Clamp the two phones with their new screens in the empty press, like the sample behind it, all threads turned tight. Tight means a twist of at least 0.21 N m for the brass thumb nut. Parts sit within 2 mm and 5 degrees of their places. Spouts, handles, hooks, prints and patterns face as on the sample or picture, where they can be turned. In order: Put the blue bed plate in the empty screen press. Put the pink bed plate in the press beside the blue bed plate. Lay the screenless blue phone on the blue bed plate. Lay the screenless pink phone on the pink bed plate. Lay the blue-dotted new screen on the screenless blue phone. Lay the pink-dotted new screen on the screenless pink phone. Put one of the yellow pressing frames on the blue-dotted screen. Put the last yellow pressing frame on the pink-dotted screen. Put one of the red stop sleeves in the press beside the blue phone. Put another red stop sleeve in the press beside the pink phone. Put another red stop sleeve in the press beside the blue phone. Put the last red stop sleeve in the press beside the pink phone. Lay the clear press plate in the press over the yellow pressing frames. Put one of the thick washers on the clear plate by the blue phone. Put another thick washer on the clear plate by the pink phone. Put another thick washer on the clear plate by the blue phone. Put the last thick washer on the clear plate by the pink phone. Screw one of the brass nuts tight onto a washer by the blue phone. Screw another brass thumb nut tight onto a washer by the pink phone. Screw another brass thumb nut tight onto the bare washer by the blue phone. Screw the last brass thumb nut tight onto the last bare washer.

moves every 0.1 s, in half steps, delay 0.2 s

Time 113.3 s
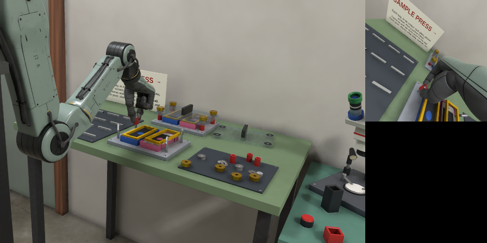C518 R466593537500600502546499589003t519541648i521573650m508554578r487550569e423580441

R500516500
hold
hold
Rt501503499i500497499
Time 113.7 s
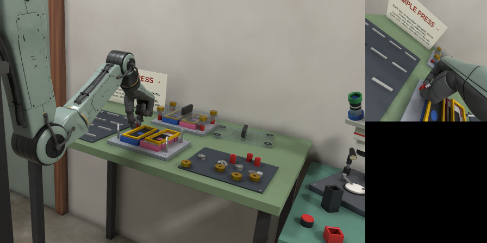C518 R466598537500600502546498589003t519541648i521573650m508554578r487550569e422581438

Rt500499500i500499500
Ri500501500
hold
Rt500499500i500501500
Ri500502500
Rt500495500i499505500
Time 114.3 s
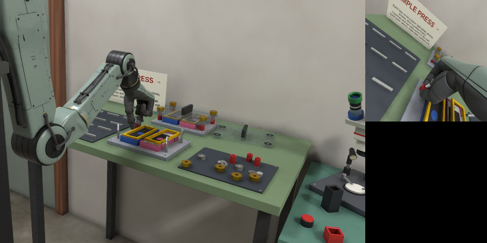C518 R466598537500600502546498589005t519540649i521574650m508554578r487550569e421581438

Ri499504500m500500501r500500501
Rt500496500m500500502r500499505
Rm500497506r500499507
R500488500t501499500m500497506r500499507
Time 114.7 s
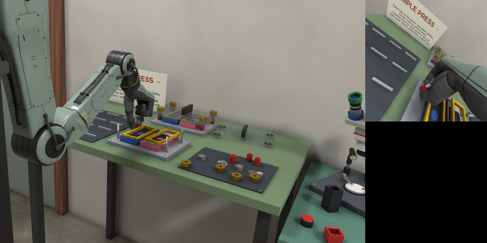C518 R466599537500600502546498589011t519536649i520578650m508554578r487550569e421581438

R500470500m500500504r500499506
R500454500m500500503
R504442498500502500500m500500503
R514448484m500499504
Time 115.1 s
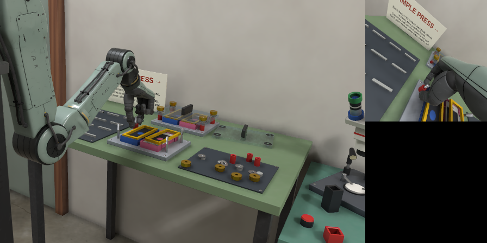C518 R466595537500600502546498589012t519534648i520579650m508551584r487549577e422581440

R531464466
R548484446498502500500t500496500i500503500m499501502
R565502431498504500500t500493500i499507500
R570516426t500490500i499509500m500501501
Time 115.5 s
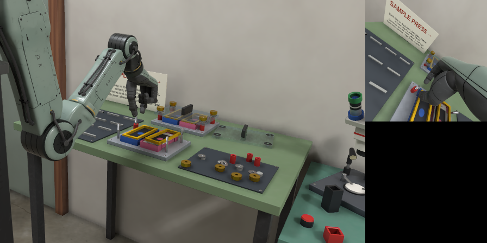C518 R471584531500600502547498588012t520534648i520579650m509551588r487548579e426580442

R565522431498504500500t500489500i499511500m500501501
R550522446t500488500i500511500
R531522466t500491500i500509500
R516516484t500494500
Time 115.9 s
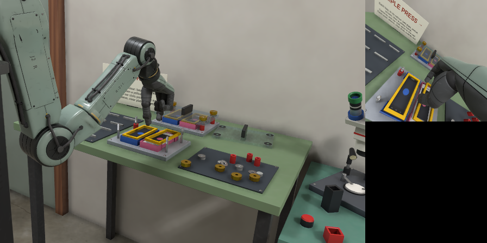C518 R485588516500600502549499587029t519523649i519590650m508552589r487548579e426581436

R507508493
hold
hold
hold
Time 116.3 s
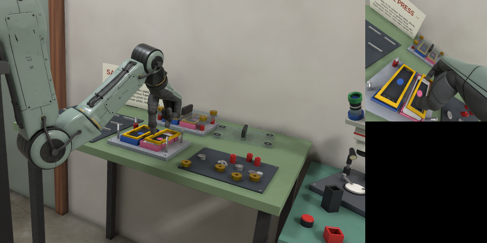C518 R489591513500600501549499587040t519516649i519597650m508552589r487548579e425581435

hold
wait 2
R500514500502504498500
R502528500502506498500
R500528500502504498500
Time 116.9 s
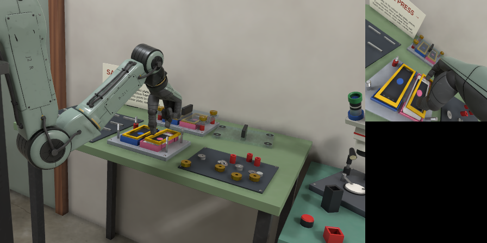C518 R489591513501600501550499587040t519515649i519597650m508552589r487548579e425581435

R498518500502500498500
R494510501500496500500
R490504501500494500500
R488500503500492500500
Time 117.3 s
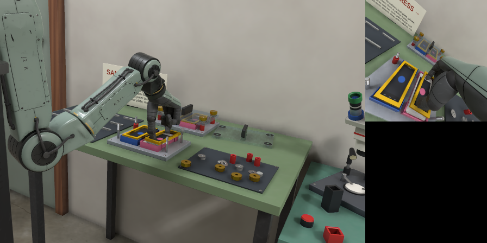C518 R489596513502600502551497586040t519515649i519597650m508552589r487548579e421581432

R488500501500492500500
R492500499
R495500494
R495500490
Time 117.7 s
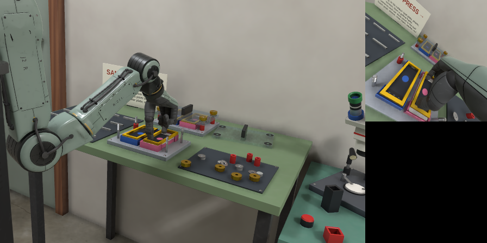C518 R486596513502600502547497588040t519515649i519597650m508552589r487548579e421581432

R495500490
R502492496
R506484501
R506476501
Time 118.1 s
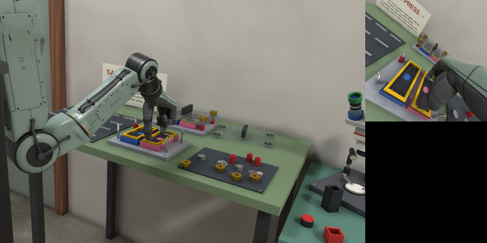C518 R486595511502600502547497588040t519515649i519597650m508552589r487548579e420581431

R504474502
R500482500
R500492500
hold
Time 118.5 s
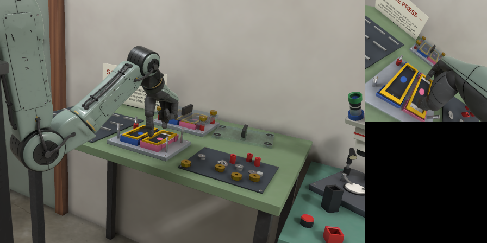C518 R487591512502600502547497588040t519515649i519597650m508552589r487548579e423581433

hold
hold
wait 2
R508486497
R519474492t500503500i500498500
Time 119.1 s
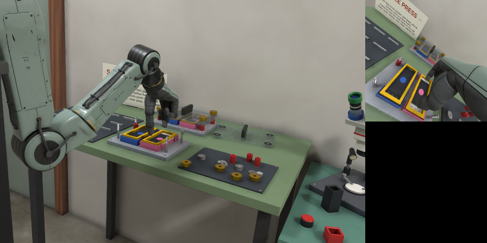C518 R487590512502600502547497588040t519515649i519597650m508552589r487548579e423581433

R539472486t500507500i500495500
R556476478t500510500i500491500
R573484472500502500500t500511500i500490500
R585494467t500510500i500489500
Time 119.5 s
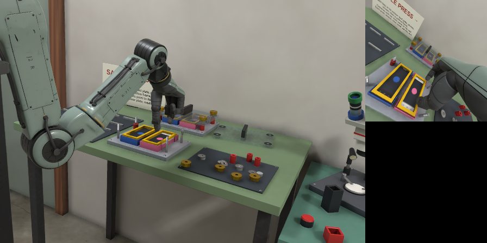C518 R493586509502600502547497588035t519519649i519594650m508552589r487548579e427581436

R589500464t500501500i500496499
R589506464500502500500t501504499i501493498m500500497r500501497
R591510464t500499500i500497500m500500501r500500501
R589512464t500503500m500500501
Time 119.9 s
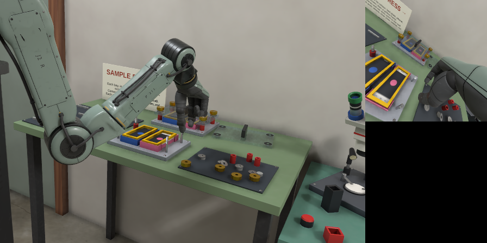C518 R512584502501600503547497588021t519528649i520584650m508552589r487548579e438578439

R589514466500502498500t500500501i500502500r500500502
R587516466t500507499i500495499m500500498r500500498
R581516469498502498500t500501500i500499500m500501500r499500500
R569514472t500502499i500498500m500500499
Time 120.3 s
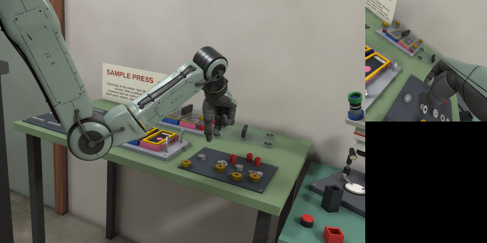C518 R532588495501600503548497588018t520530649i520582650m508552590r487548580e450575439

R546512481500502498500t500498501i500502501m500500501r500500501
R525512489m500500501
R510508497
R504504500
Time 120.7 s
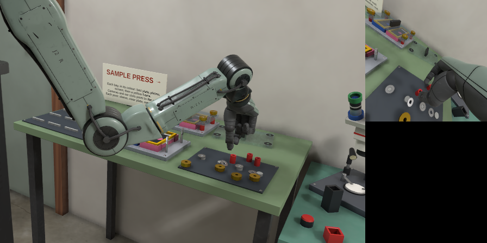C518 R546591489501600502549498587016t520532649i520580650m508552589r486548580e459571438

hold
hold
hold
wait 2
R498512500
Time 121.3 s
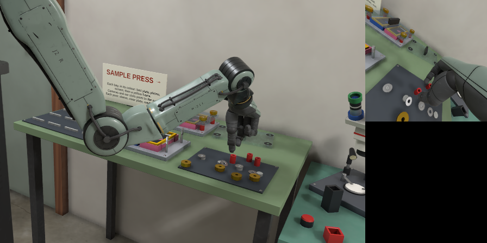C518 R547592489502600502549497587017t519531649i520581650m508553589r487548580e460571438

R498526500
R498532502
R500530502
R500524500
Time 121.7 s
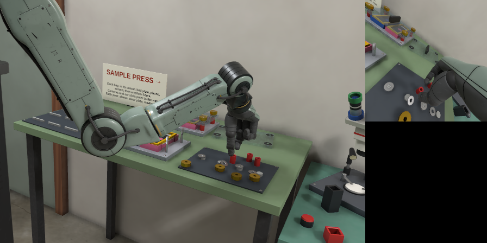C518 R546595489501600502549498587017t519531649i520581650m508553589r487548580e459571438

R500516500
hold
R500502500
R500500500t500504500i500497500
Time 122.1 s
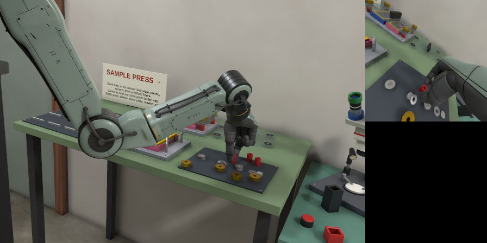C518 R546600489501600502549498587017t519531649i520581650m508553589r487548580e457572438

Rt500507500i500494500
Ri500493500
Rt500506500i501493500
Rt500506500i501493500
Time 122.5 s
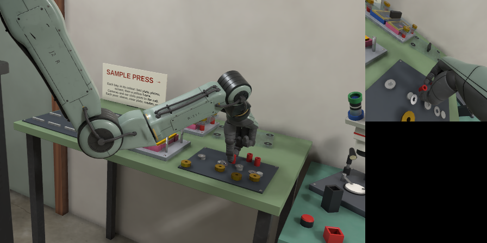C518 R546600489501600502549497587010t520536649i521578651m508553589r487548580e457572438

Rt500505500i501493500
Rt500503499i500496499
Rt500506497i501493497m500500497r500500498
Rt500507497i501493497m500499496r500500496
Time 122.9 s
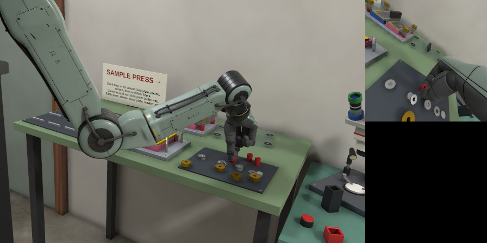C518 R546600489502600502549497587004t520539650i521572651m508553589r487548580e457572438

Rt500510498i501491498
Ri501492498m500500496r500500496
Rm500500496r500500497
Rt501508498m500500496r500500497
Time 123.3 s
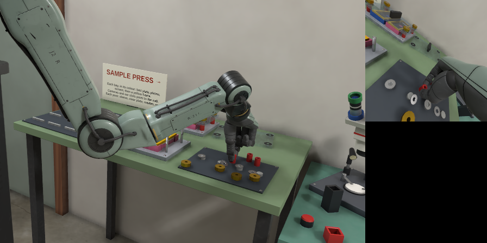C518 R546600489502600502549497587003t519540649i521572651m508552585r487548575e457572438

R500498500m500500496r500501497
R500486500
R498472500m500501497r500501498
R494466501r500501498
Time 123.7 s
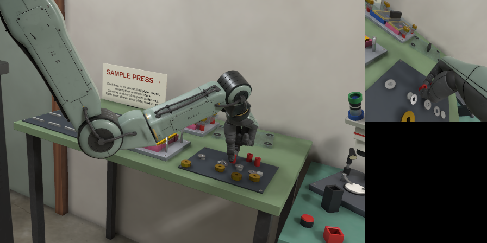C518 R546599489502600502549497587003t520540649i521572651m508552580r487549571e457572438

R490464501
R476466503
R460470504
R434476507
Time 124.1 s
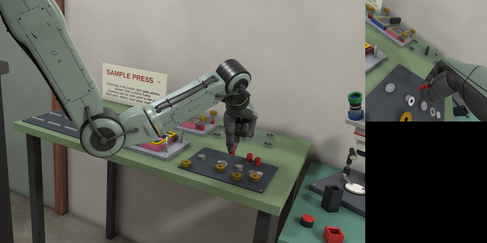C518 R544591489502600502549497587003t520540649i521572651m508553579r487550570e457572438

R413478510500502502500
R402478509
R398478509500502500500
R398480509
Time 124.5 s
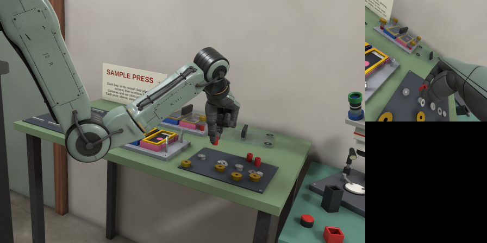C518 R526586491502600502550497586003t520540649i521572651m508553579r487550570e446576437

R399484511
R405490510498502502500
R416496507
R444506506
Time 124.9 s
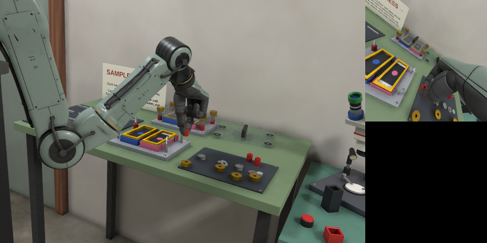C518 R504582493503600502552497585003t520540649i521572651m508553579r487550570e431580434

R472512503
R488510501
R496504500
hold
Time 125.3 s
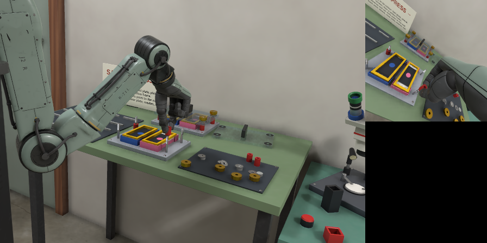C518 R495583493502600501552498585003t520540649i521572651m508553579r487550570e425581432

hold
hold
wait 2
R500508502
R500518502
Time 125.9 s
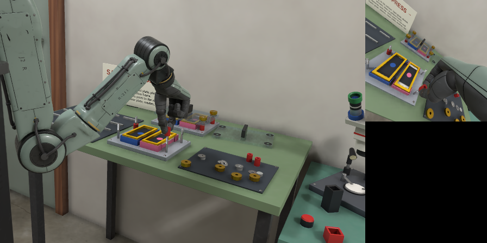C518 R495584493502600502552498585003t520540649i521572651m508553579r487550570e424581431

R500526500
R500532500
R500540500
R500544500
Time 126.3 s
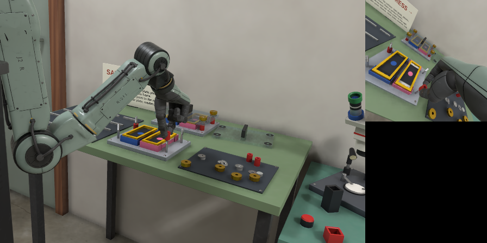C518 R495588494502600501552498586003t520540649i521572651m508553579r487550570e422581430

R500538498
R500528500
R500516500
hold
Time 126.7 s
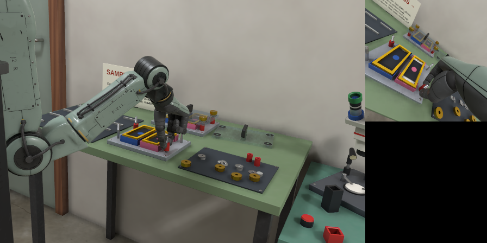C518 R495597493502600501552498586003t520540649i521572651m508553579r487550570e418582428

hold
Rt500506498i501494498
Rt500502499i500498499
Rt500499500i500501500
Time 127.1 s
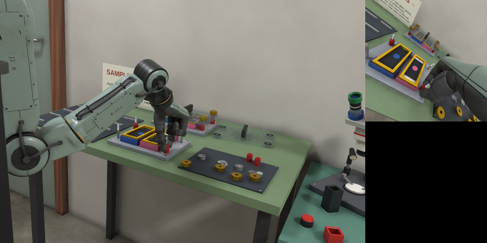C518 R495598493502600502552498585003t520540649i521572651m508553579r487550570e417582427

hold
Rt500499500i500501500
Rt500499500i500501500
Rt500497500i499503500
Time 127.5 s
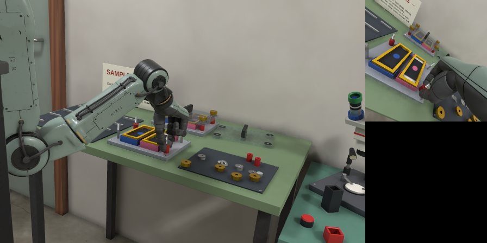C518 R495598493502600502552498585006t520539649i521573651m508553579r487550570e417582427

Rt500494500i499506500m500500502r500499503
Rt500495500m500499506r500499506
Rt500497500m500500505r500499507
Rm500501505r500499506
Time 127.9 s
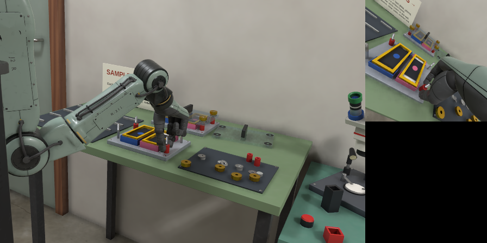C518 R495598493502600502552498585012t520534649i520577651m508553580r487550571e417582427

Rt500501499i500500499m500501504r500499504
R500496500m500500503
R500482500i500499500m499500503r500500502
R500464500
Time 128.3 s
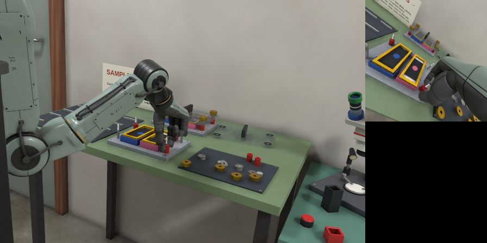C518 R495598493502600502552498585014t520533649i520579650m508553586r487548578e417582427

R502450500m500500502
R508446501
R528456501m500499501
R552472500t500498501i500502500
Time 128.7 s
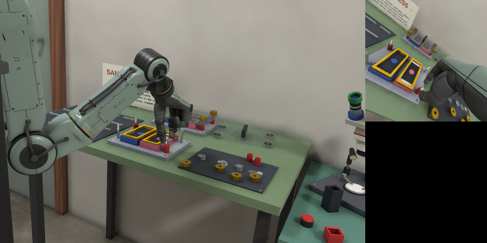C518 R496589493502600502552497585013t520534648i520579650m508553589r487548580e420581429

R576488500
R595500500500498500500t500498500
R600508499
R602510499
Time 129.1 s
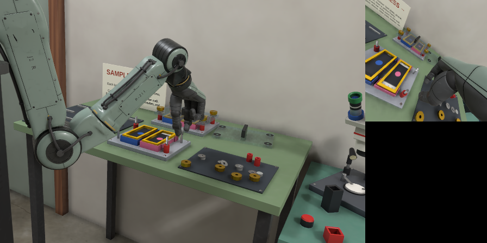C518 R509584494502600502552498586015t519532649i521580650m508552589r487548580e433580435

R601510501502498500500
R600512499
R602514499
R600514499500500498500
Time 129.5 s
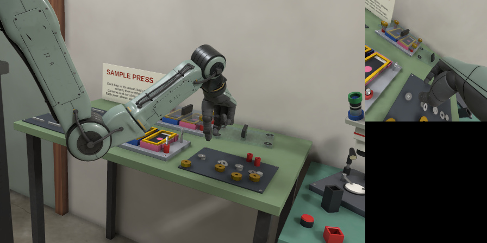C518 R532587494500600502550498587016t519532648i521581650m508552589r487548580e449575439

R595512500
R583512501
R556512500
R530512501
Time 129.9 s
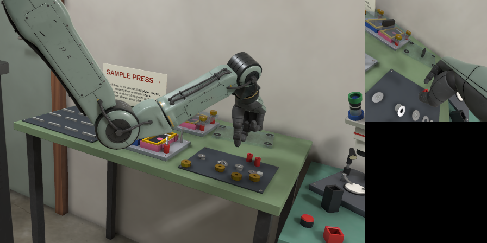C518 R554589494500600502550498587016t519532648i521581650m508552589r487548580e465567441

R512510501500498498500
R504504502
R502502502
hold
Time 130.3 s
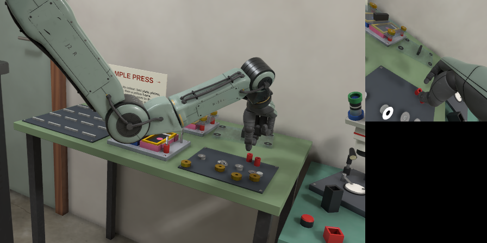C518 R560592494500600502549498587016t519532648i521581650m508552589r487548580e471563442

R500500500
hold
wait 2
R500512500
R500524500
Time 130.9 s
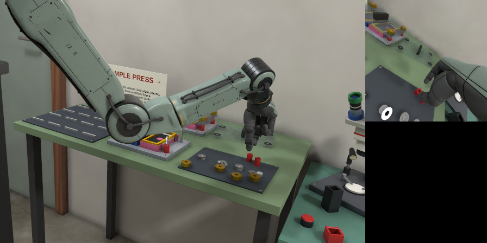C518 R560592494501600502549498587016t519532648i521581650m508552589r487548580e471563442

R498530500
R498530500
R500526500
R500518500
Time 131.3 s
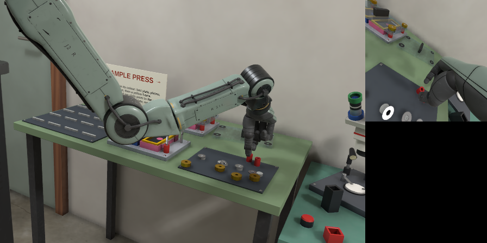C518 R560597494500600502549498587016t519532648i521581650m508552589r487548580e470564442

R500508500
hold
hold
Rt500503500i500495499
